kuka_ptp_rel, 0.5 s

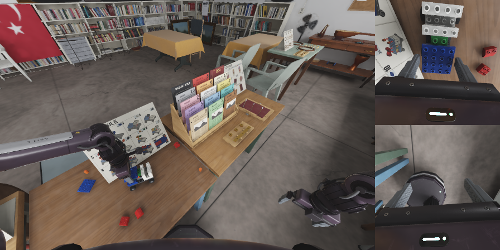R joints 62 109 -96 123 -58 -9 -39, 237 -451 104, -1 0 -100, -63 -77 0, 110. L joints 89 64 -114 112 -67 -9 -111, 397 286 102, 0 0 -100, -92 -38 0, 73. Torso joints 765. Base. Head 0 46. Camera 134 -1 718, 70 0 -72, 0 -100 0

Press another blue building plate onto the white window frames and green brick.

R: PTP_REL {A1 -0.03, A2 0.15, A3 -0.05, A4 0.18, A5 0.11, A6 -0.09, A7 -0.01}
L: PTP_REL {A1 2.60, A2 4.77, A3 1.66, A4 3.04, A5 -3.18, A6 1.37, A7 1.98}
